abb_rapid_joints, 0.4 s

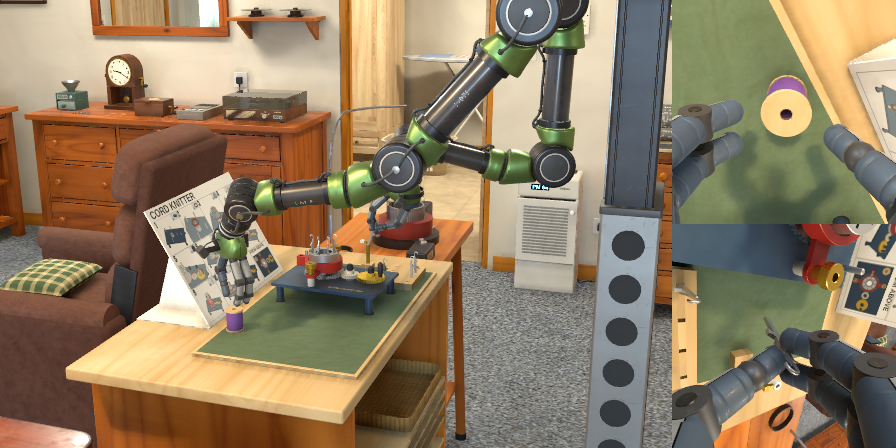R joints -16 -6 111 -9 -108 1, 491 -142 162, 62 1 -79, 76 26 60, 0, tips 0 -6 145, 12 6 146, -12 4 146. L joints 6 33 48 30 -54 127, 699 248 94, -3 2 -100, 82 -57 -3, 52, tips 0 35 146, 12 -34 147, -12 -34 147. Torso joints 804. Base. Camera -161 1936 795, 33 -90 -28, -94 -34 -1
T_ROB_R: MoveAbsJ [-16.3,-6.2,111.2,-8.9,-107.9,1.5], vmax, fine, tool0;
T_ROB_R: g_MoveTo 0.0;
T_ROB_R: Set_thumb [0.0,-6.1,144.5];
T_ROB_R: Set_index [11.5,6.1,146.4];
T_ROB_R: Set_middle [-11.5,3.6,145.5];
T_ROB_L: MoveAbsJ [6.4,33.1,47.8,30.1,-54.2,126.7], vmax, fine, tool0;
T_ROB_L: g_MoveTo 51.6;
T_ROB_L: Set_thumb [0.0,34.7,145.7];
T_ROB_L: Set_index [11.5,-33.9,146.8];
T_ROB_L: Set_middle [-11.5,-34.0,146.6];
Set_torso [803.6];
Set_base [0.0,0.0,0.0];

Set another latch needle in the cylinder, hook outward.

T_ROB_R: MoveAbsJ [-17.0,7.2,100.7,16.5,-107.8,61.6], vmax, fine, tool0;
T_ROB_R: g_MoveTo 0.5;
T_ROB_R: Set_thumb [0.0,-2.4,142.5];
T_ROB_R: Set_index [11.5,3.0,144.8];
T_ROB_R: Set_middle [-11.5,2.1,144.7];
T_ROB_L: g_MoveTo 52.0;
T_ROB_L: Set_thumb [0.0,35.0,145.7];
T_ROB_L: Set_middle [-11.5,-34.2,146.5];
